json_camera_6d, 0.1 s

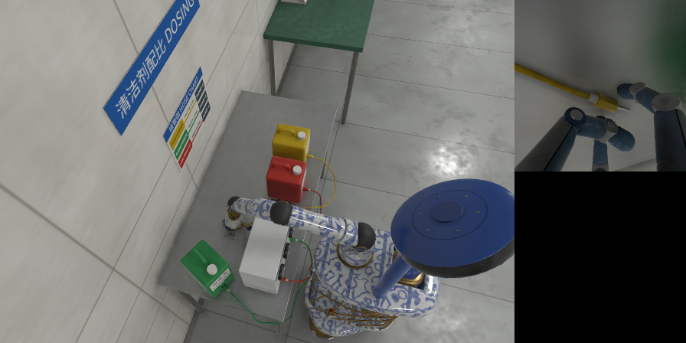R -124 302 1880, -10 61 79, -87 33 -37, 46, tips 0 28 102, 28 16 146, -28 16 146. Base. Camera 2559, -8 -52 -85
{"arm": {"position": [-0.124, 0.302, 1.880], "rotation": [0.487, 0.721, -0.493, -0.868, 0.334, -0.368], "gripper": 0.046, "thumb": [0.000, 0.028, 0.102], "index": [0.028, 0.016, 0.146], "middle": [-0.028, 0.016, 0.146]}, "base": [0.000, 0.000, 0.000]}

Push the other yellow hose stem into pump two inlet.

{"arm": {"position": [-0.124, 0.302, 1.880], "rotation": [0.487, 0.721, -0.493, -0.868, 0.334, -0.368], "gripper": 0.038, "thumb": [0.000, 0.028, 0.102], "index": [0.019, 0.011, 0.146], "middle": [-0.019, 0.011, 0.146]}, "base": [0.000, 0.000, 0.000]}
